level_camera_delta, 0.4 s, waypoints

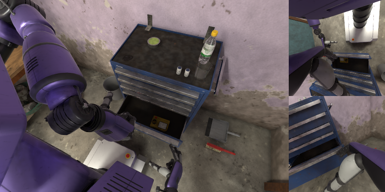R 64 1134 151, -47 56 68, 83 2 56, 168, tips 26 -19 216, 41 181 219, 11 183 219, -17 70 116, -37 68 104. L -165 646 291, 9 61 78, -36 -71 60, 168, tips 27 18 216, 41 -183 218, 11 -183 220, -17 -70 116, -37 -68 104. Camera 1667, -5 86 51, 100 6 0

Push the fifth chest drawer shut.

R540500585499500497500t500501500i502506498m500500500r500501499l500500500 L500500500500500500500t500500501i500500500m500500500r500500500l500499500
